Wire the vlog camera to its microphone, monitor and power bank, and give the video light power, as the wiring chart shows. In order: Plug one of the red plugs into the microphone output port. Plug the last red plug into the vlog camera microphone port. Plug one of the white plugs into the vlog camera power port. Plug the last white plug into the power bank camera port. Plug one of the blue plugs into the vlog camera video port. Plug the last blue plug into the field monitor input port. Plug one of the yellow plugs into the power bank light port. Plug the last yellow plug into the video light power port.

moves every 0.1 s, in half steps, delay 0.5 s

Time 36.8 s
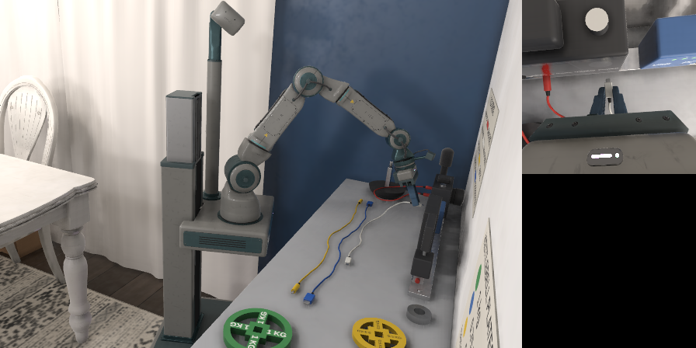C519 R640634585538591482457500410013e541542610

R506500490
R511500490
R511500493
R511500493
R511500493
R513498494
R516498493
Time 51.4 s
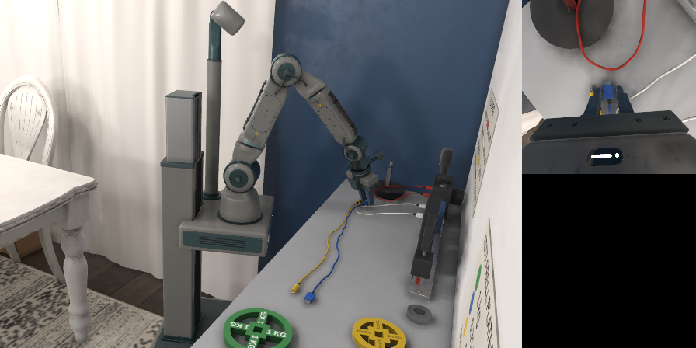C519 R605646611536591522552500414027e521532598

hold
R500504500501500503473
hold
hold
R499504502500500500500
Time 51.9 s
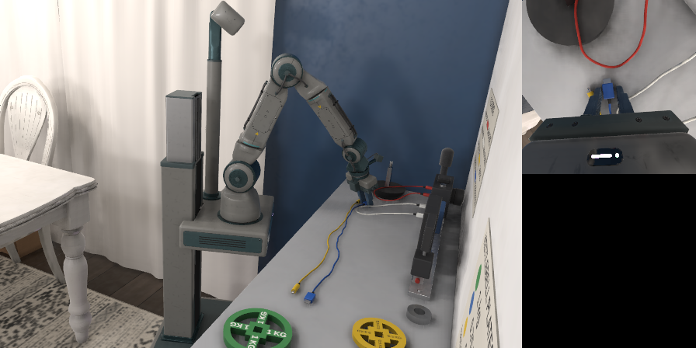C519 R605647611537590522552500414027e522532598

R499496502
R499478502
R506450499500504500500
R516424493500514500500
R536426487500532500500
R559448478500552500500
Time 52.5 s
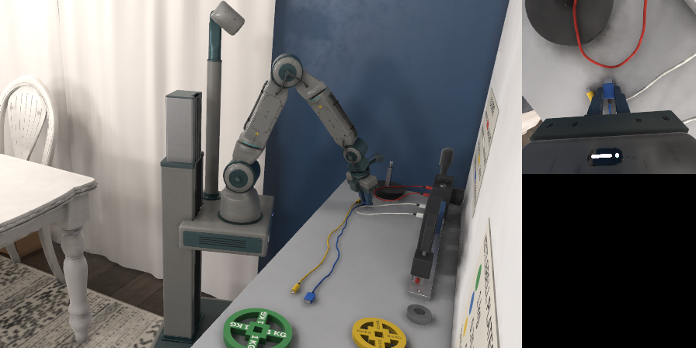C519 R605647610536591522551500414019e522532598

R575476471498566499500
R578492469498570499500
R580498470498570499500
R582502466498572499500e569532555
R583508465498564499500e576540556
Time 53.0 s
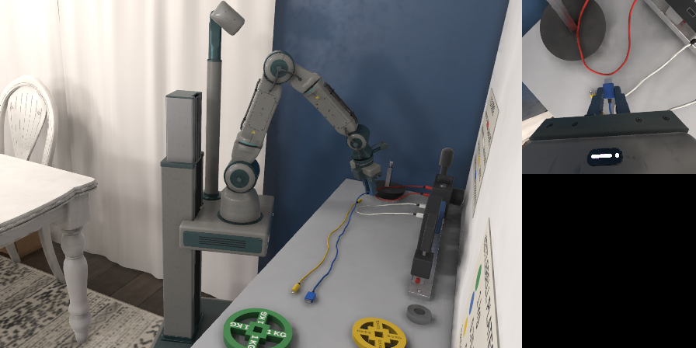C519 R612632608540591514532500405019e516530601

R583514465498552499500
R570516466500534500500
R550516477501516498500
R527510486
R510504495
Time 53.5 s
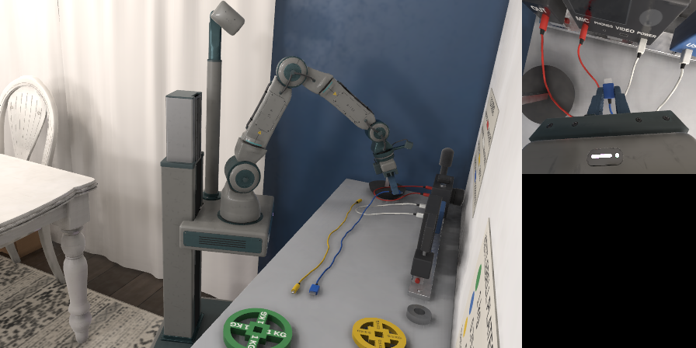C519 R633631600540591488472500404019e532537612

R504500498500500500500
hold
hold
hold
R503500495
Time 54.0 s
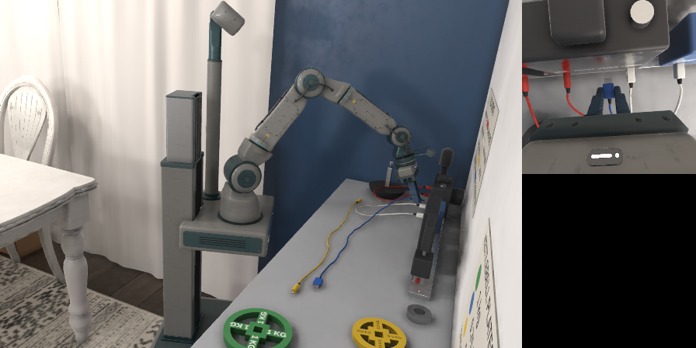C519 R644634594538591482457500410019e543544615

R506500490
R510502487
R512500491
R513500494
R513500494
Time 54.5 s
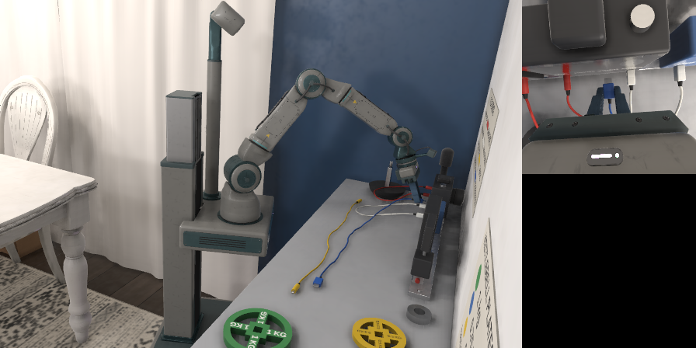C519 R644634594538591482457500410019e543544615

R514500492
R517498492
R518500490
R521500489
hold
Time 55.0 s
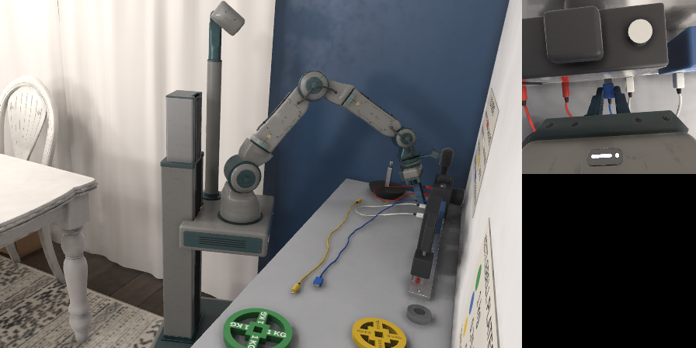C519 R647634592538591482458500409019e546546614

hold
R504500498
R496500500
R494500501
hold
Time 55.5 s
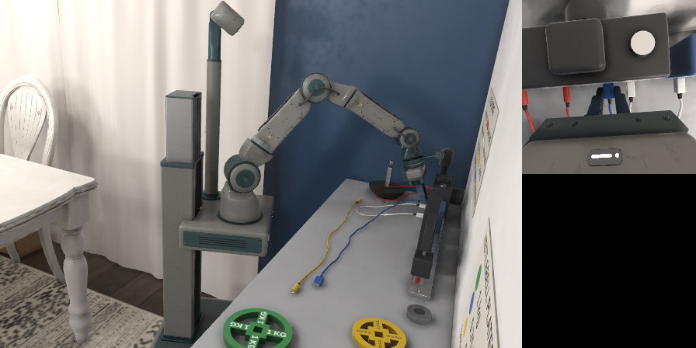C519 R649634591537591483457500410019e548547613

hold
R497498498499500502513
R500498496
hold
R502502501
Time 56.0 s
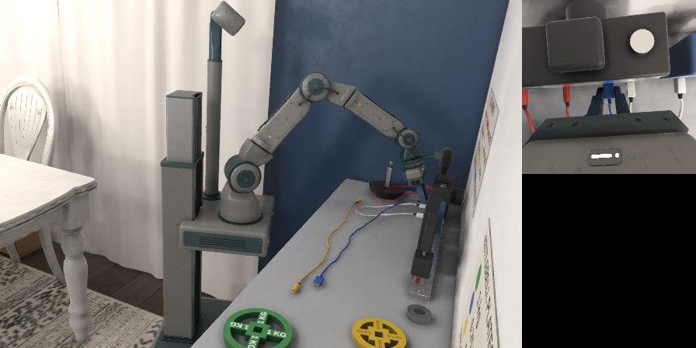C519 R649634591539591482458500409019e547546613

hold
hold
hold
hold
R488484504
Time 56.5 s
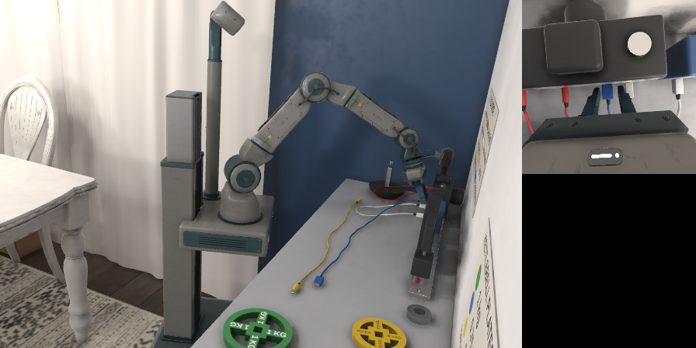C519 R649634591538591482458500409032e547547613

R474468505500504500506
R446456485500514500500
R424460455500524500500
R409476422500534500500
R405494403500542500500
R407506393500546500500
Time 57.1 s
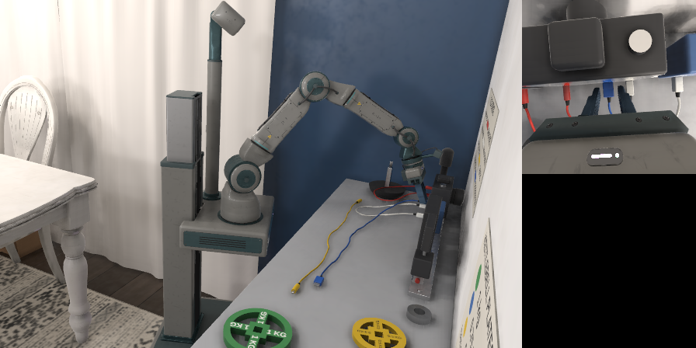C519 R646631592538591482457500410038e544545614

R406506390499546502500
R406506390499546502500
R405506392499546502500
R405506392500546500500
R407506393500546500500
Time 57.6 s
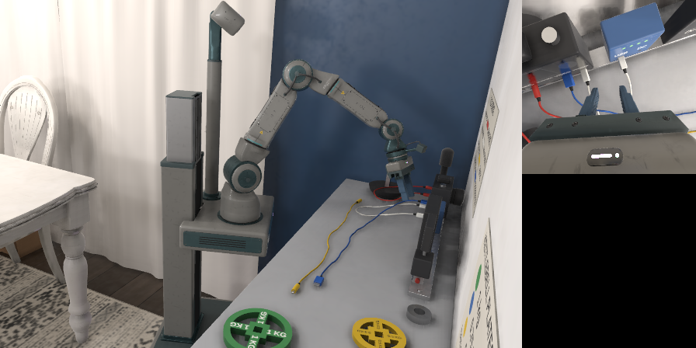C519 R624627572531591471431501427038e530536611

R407506393499546502500
R407506393499546502500
R406506394499546502500
R406506394497546501500
R406508394497546501500
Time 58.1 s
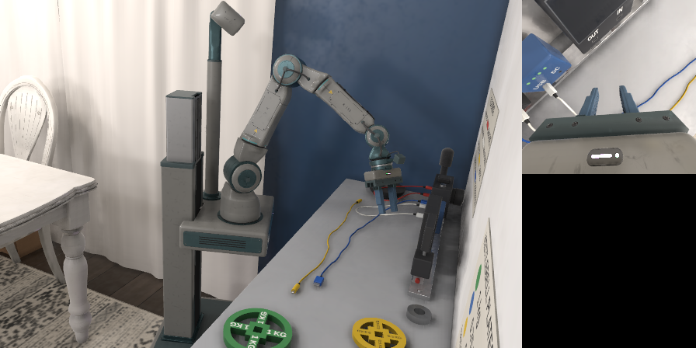C519 R600629544517591462408501461038e524533606

R406508394500546500500
R406506394500546500500
R406506397500544500500
R414510407500542500500
R424516418499536502500
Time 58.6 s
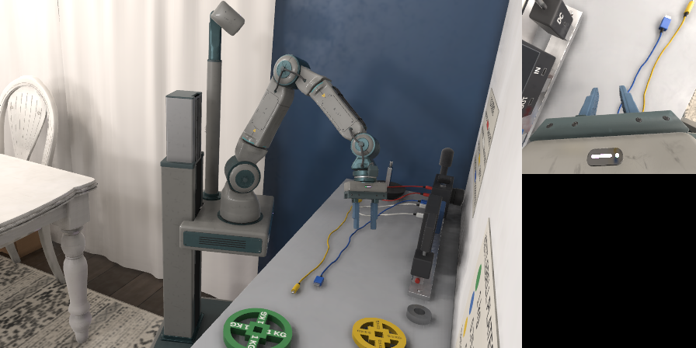C519 R576630516500591457400500501038e527535600

R447520441499526502500
R469520467500516500500
R487512487
R496504495
hold
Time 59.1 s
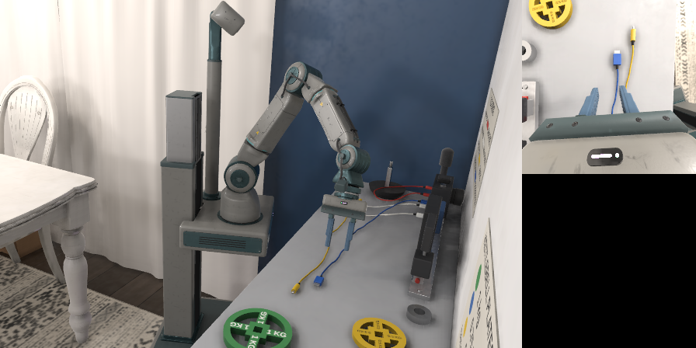C519 R551634489483591462409500541038e536540588

hold
R493520489497496501497
R485538479497492501497
R481550474500492500500
R484546476501494498500
R489532484500496500500
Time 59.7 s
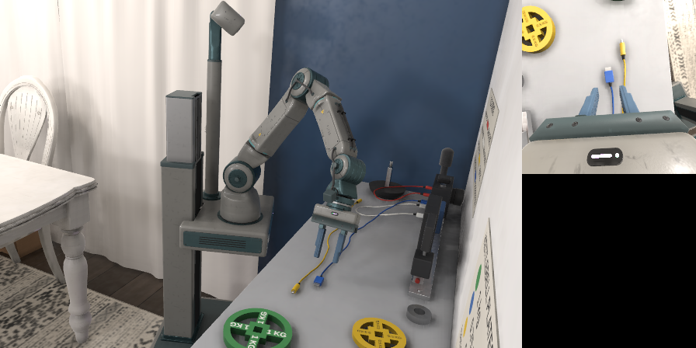C519 R549636487481591463411500545038e539543584

R495516490
R497506493
R497506493
R494506494
R494506494
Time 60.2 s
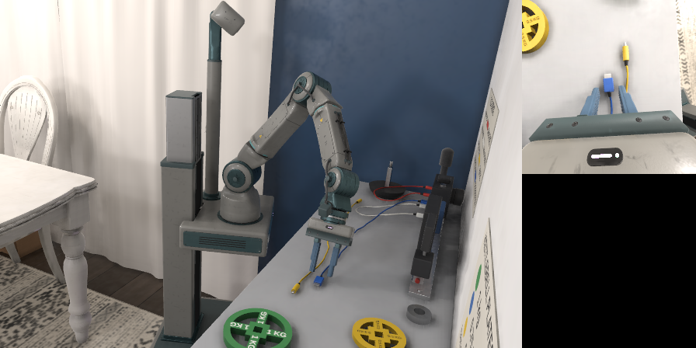C519 R545646481483591461408500540035e541546576

R495508492
hold
hold
R496508495499500502465
R494508494499502502500
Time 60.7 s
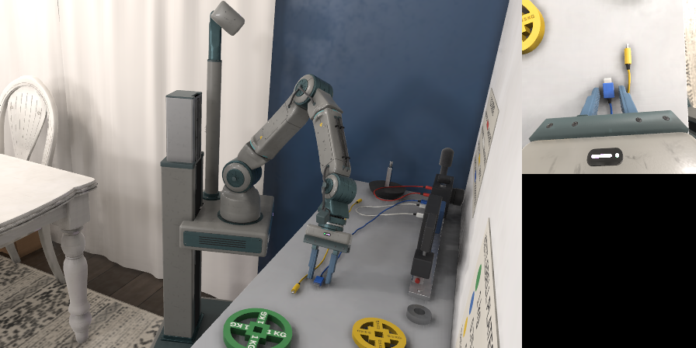C519 R545647480484591461408500539035e541546575

hold
R498508496
R498498496
R498480496
R504452500500494500500
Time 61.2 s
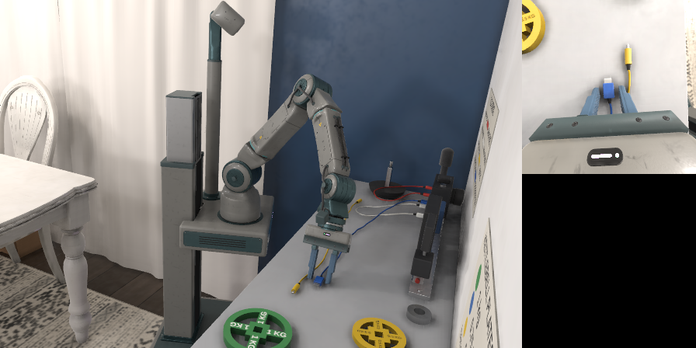C519 R545647480484591461408501539022e541546575

R518422513500484500500
R541422528500468500500
R569446548500448500500
R585476560502434501500
R590492563502428501500
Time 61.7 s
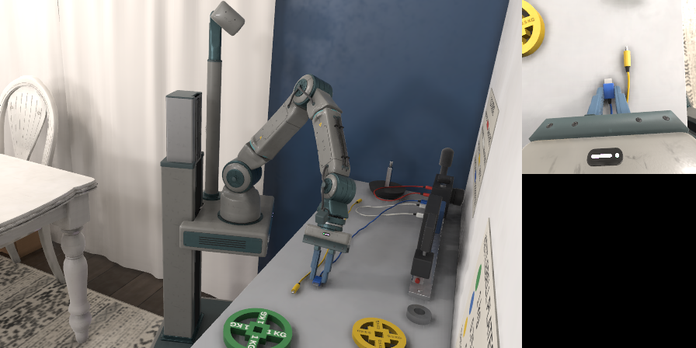C519 R544645479483590461408500540019e539545576

R590498563501428498500
R589500565501428498500
R588500567501428498500
R590502568501428498500
R590502568501428498500
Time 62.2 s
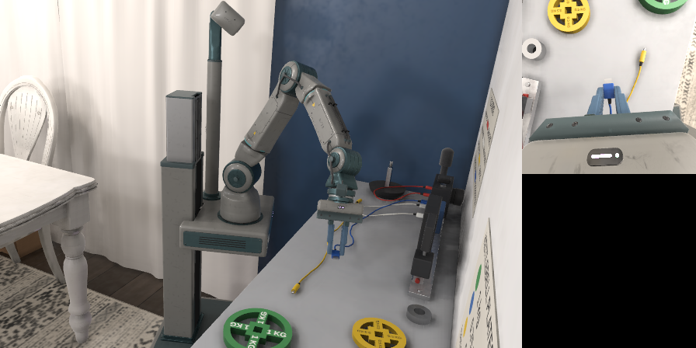C519 R559631490500590457400500499019e526536585

R593502567503428499500
R595506556503436499500
R594514537501446498500
R581516517501464498500
R555514499500482500500
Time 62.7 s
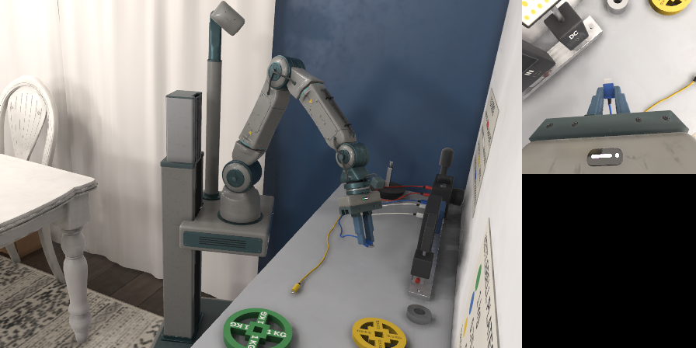C519 R582631507526590466421500439019e519533585

R530510493
hold
R504502498
hold
hold
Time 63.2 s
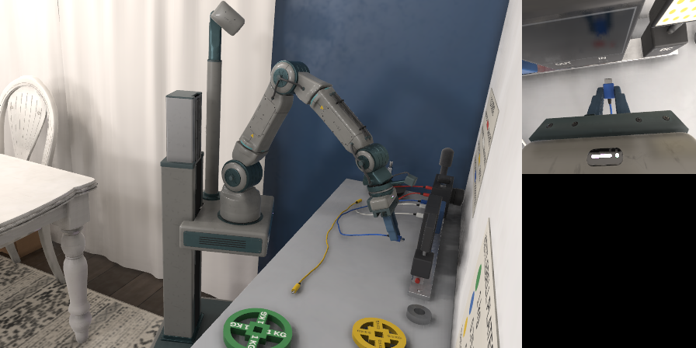C519 R606634517538591482457500410019e526537578

hold
R505500496
R511500490
R514500490
R515498491
R516498493
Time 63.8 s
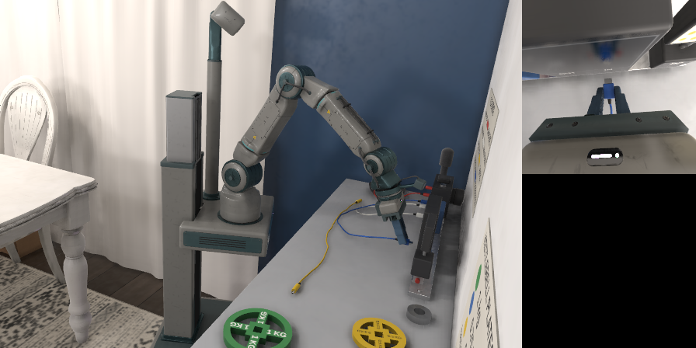C519 R607634516538591482457500410019e528538577

R513502494
R514502492
R518502490
R521502489
R522502490
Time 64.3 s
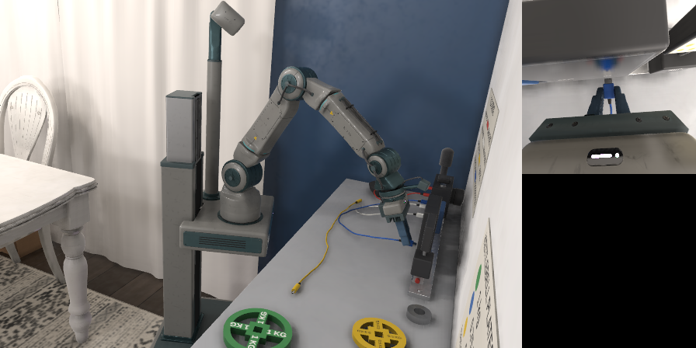C519 R610634514538591482457500410019e530540575

R519502493
hold
hold
R507502497
R496502502
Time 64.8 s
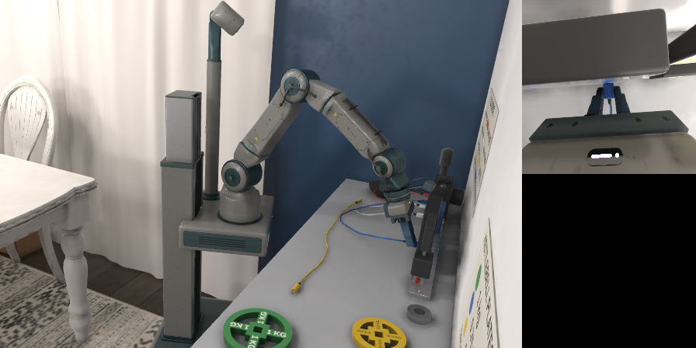C519 R612634513537591483457500410019e532541574

hold
hold
R498500503
hold
R498500503500500500513
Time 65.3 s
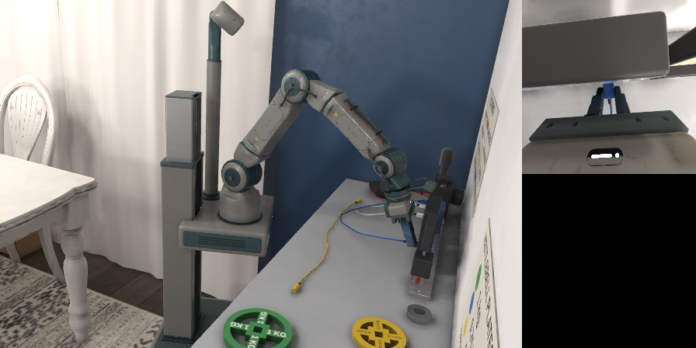C519 R612634513538591482457500410019e531541575

R499500502
R503500499
hold
hold
hold
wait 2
